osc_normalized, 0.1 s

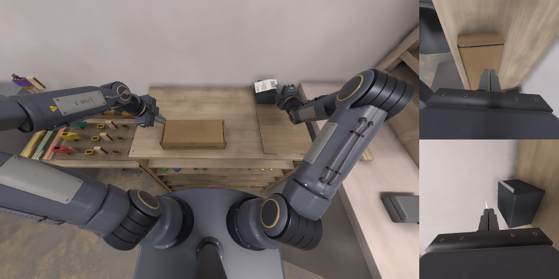R 674 -339 145, 97 15 -19, -19 -3 -98, 0. L 441 210 163, 27 -36 -89, 96 -1 29, 3. Base. Head 1 60. Camera 40 1 694, 50 1 -86, 2 -100 0

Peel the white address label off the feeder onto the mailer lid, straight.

[-0.102, 0.144, 0.007, 0.000, 0.000, 0.000, 1.00, 0.000, 0.000, 0.000, 0.000, 0.000, 0.000, 0.88, 0.000, 0.000, 0.000, 0.000, 0.000]
